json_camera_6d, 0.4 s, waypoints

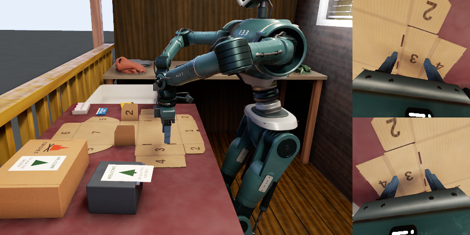R -66 -51 1411, -2 98 22, 3 22 -97, 70. L -37 63 1083, -4 90 43, 13 43 -89, 70. Base. Camera 476, 1 -94 -33
{"right": {"position": [-0.066, -0.051, 1.411], "rotation": [0.999, 0.014, 0.033, 0.029, 0.222, -0.975], "gripper": 0.070}, "left": {"position": [-0.037, 0.063, 1.083], "rotation": [0.991, -0.022, 0.132, 0.128, 0.429, -0.894], "gripper": 0.070}, "base": [0.000, 0.000, 0.000]}

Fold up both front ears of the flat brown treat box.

{"right": {"position": [0.014, -0.047, 1.441], "rotation": [1.000, 0.023, -0.001, -0.006, 0.220, -0.976], "gripper": 0.070}, "left": {"position": [0.046, 0.081, 1.073], "rotation": [0.986, -0.035, 0.162, 0.161, 0.428, -0.889], "gripper": 0.070}, "base": [0.000, 0.000, 0.000]}
